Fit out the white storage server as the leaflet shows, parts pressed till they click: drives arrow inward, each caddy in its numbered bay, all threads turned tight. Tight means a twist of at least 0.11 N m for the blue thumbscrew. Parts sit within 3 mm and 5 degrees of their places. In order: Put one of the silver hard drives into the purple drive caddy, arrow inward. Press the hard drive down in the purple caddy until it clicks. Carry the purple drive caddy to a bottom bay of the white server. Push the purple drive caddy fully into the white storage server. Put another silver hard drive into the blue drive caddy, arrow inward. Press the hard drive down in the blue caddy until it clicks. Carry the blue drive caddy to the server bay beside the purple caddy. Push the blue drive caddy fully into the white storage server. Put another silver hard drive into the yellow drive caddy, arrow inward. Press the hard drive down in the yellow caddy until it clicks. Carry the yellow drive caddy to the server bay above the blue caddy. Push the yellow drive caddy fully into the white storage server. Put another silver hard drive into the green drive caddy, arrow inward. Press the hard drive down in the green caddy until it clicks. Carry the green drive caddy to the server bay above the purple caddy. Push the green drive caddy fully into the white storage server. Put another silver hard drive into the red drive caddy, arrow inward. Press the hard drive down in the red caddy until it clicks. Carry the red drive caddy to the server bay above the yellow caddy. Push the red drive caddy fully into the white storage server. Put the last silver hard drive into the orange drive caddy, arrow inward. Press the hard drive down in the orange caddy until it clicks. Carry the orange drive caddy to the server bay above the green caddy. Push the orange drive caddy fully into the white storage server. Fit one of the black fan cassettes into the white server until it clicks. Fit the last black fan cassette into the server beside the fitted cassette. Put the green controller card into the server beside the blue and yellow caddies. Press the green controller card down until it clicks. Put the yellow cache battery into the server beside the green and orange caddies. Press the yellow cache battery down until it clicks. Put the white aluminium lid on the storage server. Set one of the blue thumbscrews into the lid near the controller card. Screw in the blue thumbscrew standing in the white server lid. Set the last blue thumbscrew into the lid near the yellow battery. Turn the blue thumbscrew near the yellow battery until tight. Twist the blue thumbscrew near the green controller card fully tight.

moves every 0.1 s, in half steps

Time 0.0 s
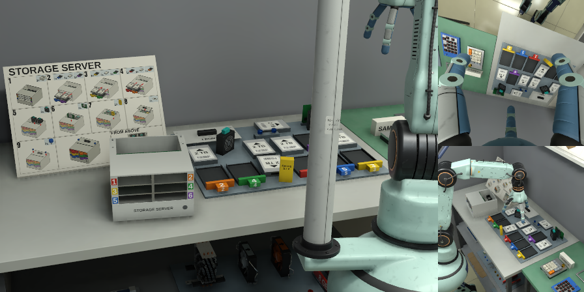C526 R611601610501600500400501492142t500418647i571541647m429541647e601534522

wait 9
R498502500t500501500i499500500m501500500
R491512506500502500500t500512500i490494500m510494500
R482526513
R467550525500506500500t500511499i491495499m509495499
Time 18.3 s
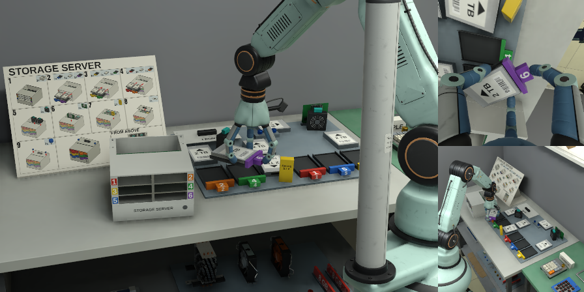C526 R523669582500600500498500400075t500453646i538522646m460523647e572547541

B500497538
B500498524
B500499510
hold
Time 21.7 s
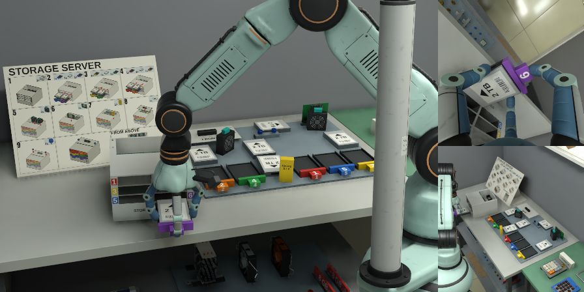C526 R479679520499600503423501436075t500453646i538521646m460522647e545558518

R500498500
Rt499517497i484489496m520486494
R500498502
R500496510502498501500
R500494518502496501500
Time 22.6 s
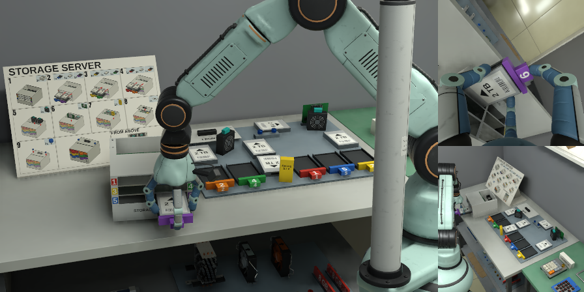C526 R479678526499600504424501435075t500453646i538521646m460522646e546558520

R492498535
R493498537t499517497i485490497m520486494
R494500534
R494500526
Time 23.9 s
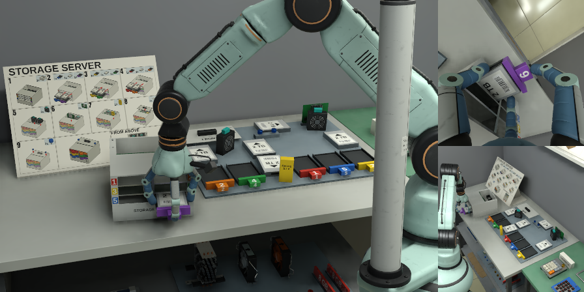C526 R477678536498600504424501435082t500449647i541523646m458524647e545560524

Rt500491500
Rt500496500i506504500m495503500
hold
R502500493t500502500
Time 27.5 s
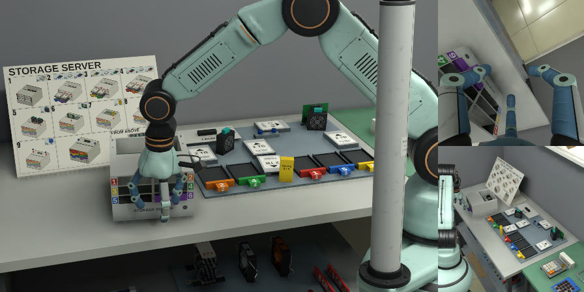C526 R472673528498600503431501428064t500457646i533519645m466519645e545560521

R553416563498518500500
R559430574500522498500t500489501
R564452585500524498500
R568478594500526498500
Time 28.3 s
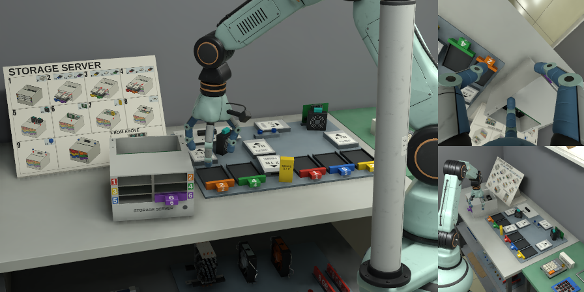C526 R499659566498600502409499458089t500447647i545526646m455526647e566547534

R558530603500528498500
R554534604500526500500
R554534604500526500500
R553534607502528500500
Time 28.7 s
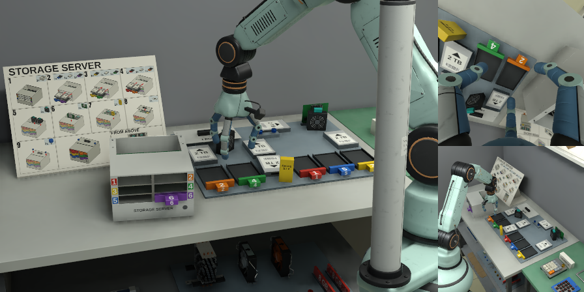C526 R512666589499600501403499478089t500447647i546526646m455526647e568551544

R546534606501528498500
R545534610500528498500
R543534609500526500500
R542536611500526500500
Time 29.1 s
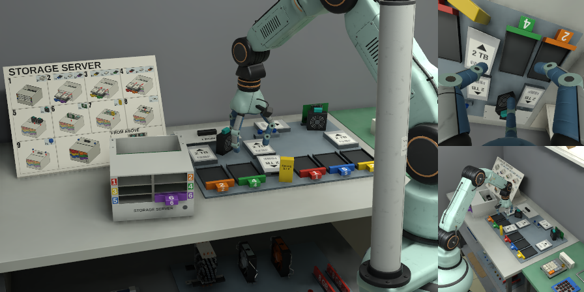C526 R523673613499600500400499498089t500447647i546526646m455526647e568560558

R539534608500526500500
R537536608502526500500
R532534599502524500500
R524526572502516500500
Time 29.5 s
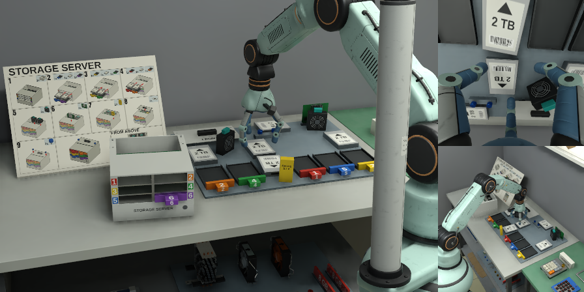C526 R531681636500600500402500518089t500447647i546526646m455526647e570573572

R515516544502510500500
R507508521
R501502506500502500500
hold
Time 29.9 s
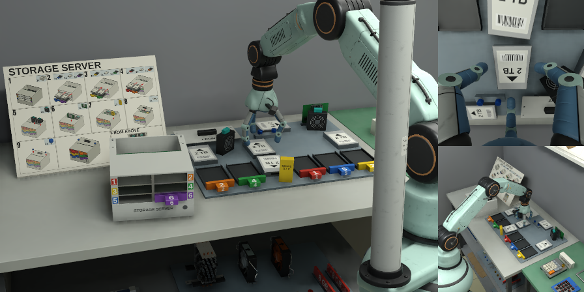C526 R533683643500600500403500523089t500447647i546526646m455526647e570578576

hold
hold
R496508499
R496518499
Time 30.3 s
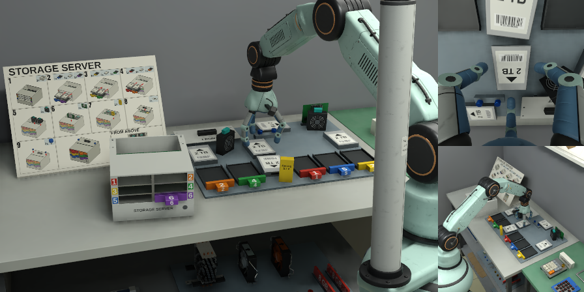C526 R533684642500600500403500523089t500447647i546526646m455526647e570578576

R496524499
R496524501500498500500
R498522500
R500518500
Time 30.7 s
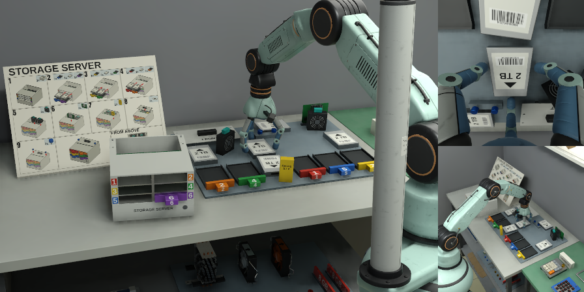C526 R532689642500600500402500522089t500447647i546526646m455526647e569581577

R500510500
hold
hold
Rt500505500i495497500m504497500
hold
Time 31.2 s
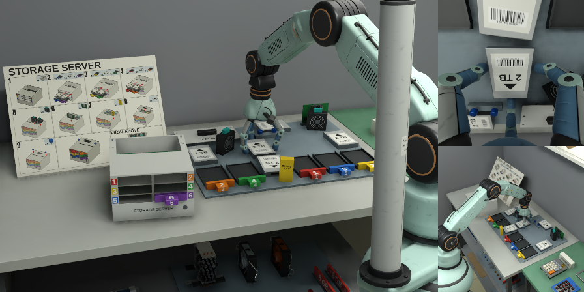C526 R532690642500600500402500522085t500449647i544525646m456525647e569582577

Rt500505500
Rt500499500i496497500m504498500
Rt500499500i496497500m501500500
Rt500501500i499499500m501499500
Rt500509499i492496499m508495499
Rt500515498i485491497m517491497
Rt500518497i480488495m521488495
hold
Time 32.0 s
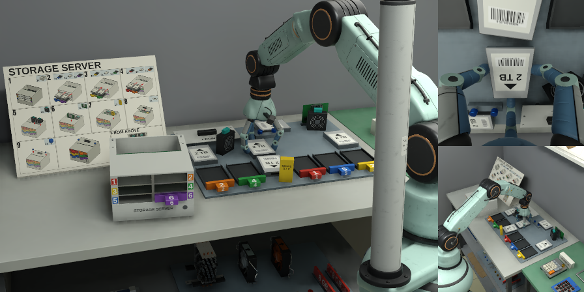C526 R532690643500600500402500522077t500452646i539523646m460523646e569582577

hold
R500486498
R503472497
R522466490
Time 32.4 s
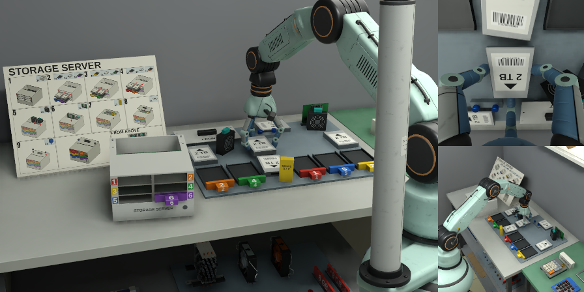C526 R533687642500600500402500522076t500453646i539523646m460523646e569580577

R549468482
R580480472
R604490462500502500500
R617498457
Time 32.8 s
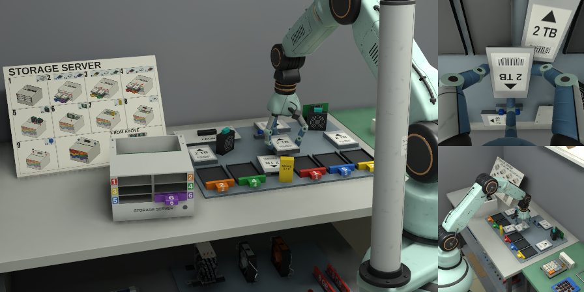C526 R552683635499600500403499522076t500453646i539523646m460523646e578568572

R615500457
R611502458
R605504460
R581504470
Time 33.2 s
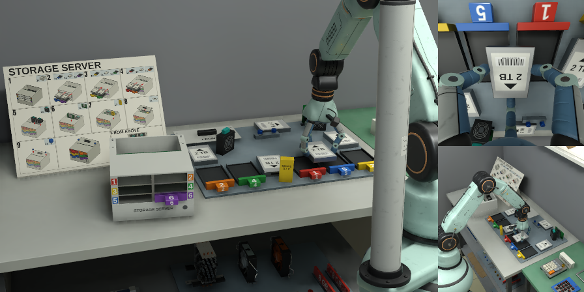C526 R575684626499600500403499522076t500452646i539523646m460523646e589558568

R547502482
R522500490
hold
hold
Ri481487495
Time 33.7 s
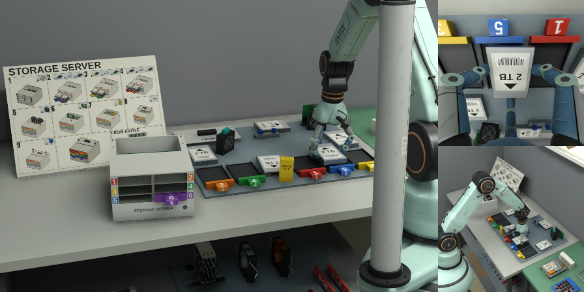C526 R580684624500600500403500522076t500453646i539523646m460523646e591556567

hold
hold
R515500504500498500500
R529504509
R522512507
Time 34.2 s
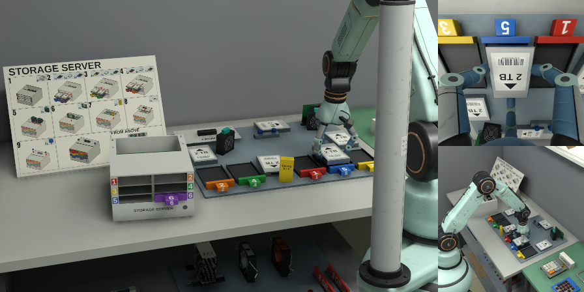C526 R582684625500600500402500522076t500452646i539523646m461523646e593557567

R507520502
R500520500
R500514500500498500500
R500506500
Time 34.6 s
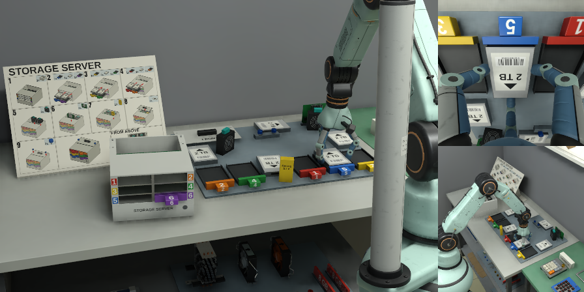C526 R584689626500600500402500521076t500452646i539523646m461523646e593559570

hold
hold
R500500500t500512498i486490497m514491497
Rt500504500i495497500m505497500
Rt500499500i501501500m499501500
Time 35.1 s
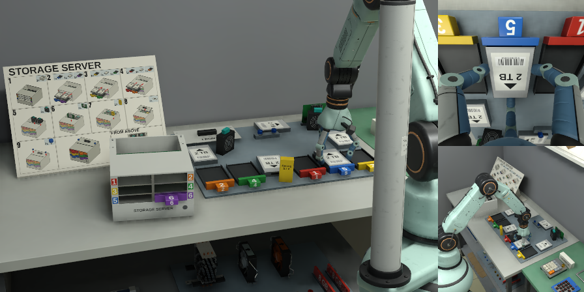C526 R584689626500600500402500521078t500452646i540523647m460523647e593559570

Rt500497500i503502500m497502500
Rt500496500i503502500m497502500
hold
hold
hold
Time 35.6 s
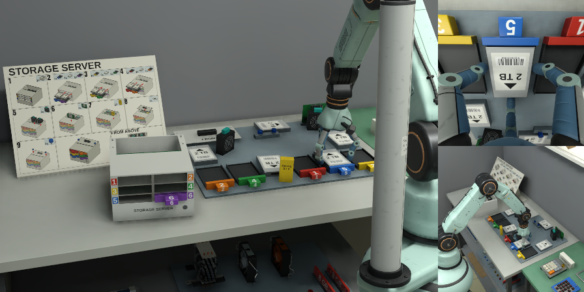C526 R584689626500600500402500521085t500448647i543525647m457525647e593559570

R500498500
R500492500t500501500i501501500m499501500
R500486500
R500484500
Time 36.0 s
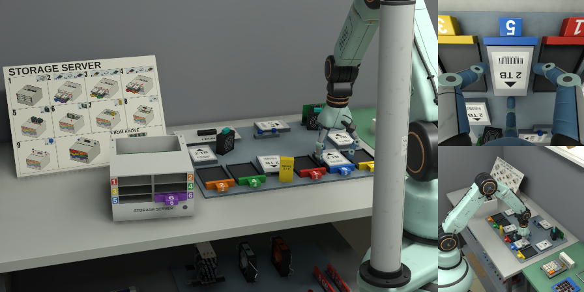C526 R584687626500600500402500521086t500448647i544526647m456525647e593558569

R500484498i501500500
R500490498m499500500
hold
hold
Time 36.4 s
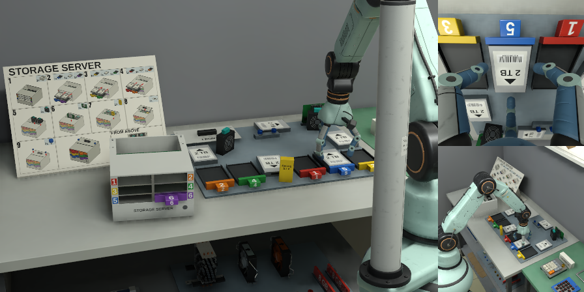C526 R584685626500600500402500521086t500448647i544526647m456525647e593557568

R502500500500514500500t500506500i496497500m505497500
R506500499500532500500t500511500m509495500
R511498495500552500500t500505500i496498500m504498500
R515498492500564500500t500505500i496498500m504498500
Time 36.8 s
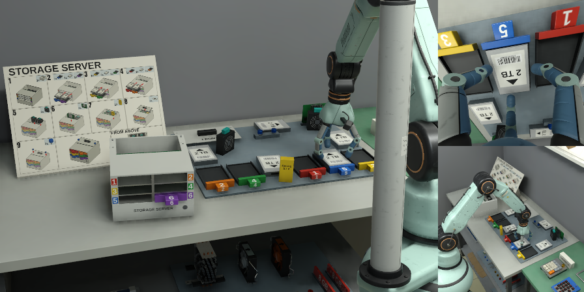C526 R585685625500600500409500542074t500456647i541523647m462522647e594557567

R511498493500556500500i495498500m503499500
R507498496500540500500i496498500
R504500499500520500500t500508499i490494498m511494498
R502502500t500501500i499499500m501499500
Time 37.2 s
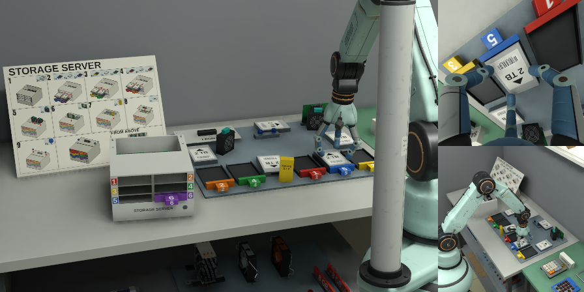C526 R587685624499600500427499568065t500460646i535520646m466520646e595556567

R500508500
R500516500500500498500i503502501
R500520500
R500522500500500500500
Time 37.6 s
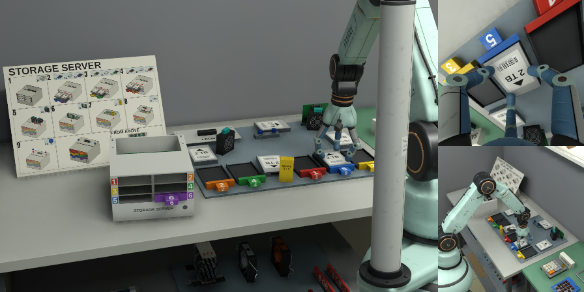C526 R587686624500600500427500568064t500460646i535520646m466520646e594557568

R500530500
R500534500m498501501
Rt500499501
Rm497502501
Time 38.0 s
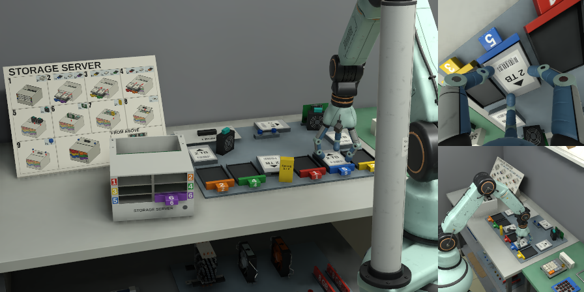C526 R587687624500600501427500568064t500459646i536520645m466520645e594557568

R502524500i500501502m497502502
R502514500
R500512500i500501502
R500512500t500498501i500501502m496502502
Rt500498501
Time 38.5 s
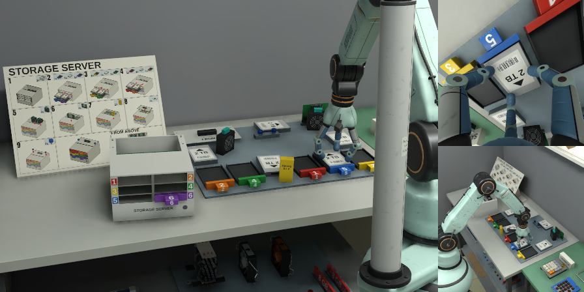C526 R587686624500600500427499568064t500460647i535520647m466520646e594557568

Ri501502502
R500512500t500492501i506505501m490505501
R500502500t500485501i512509501m484509501
R501490498500502500500t500483500i514510500m482510500
R501482487500516500500t500491499m485509499
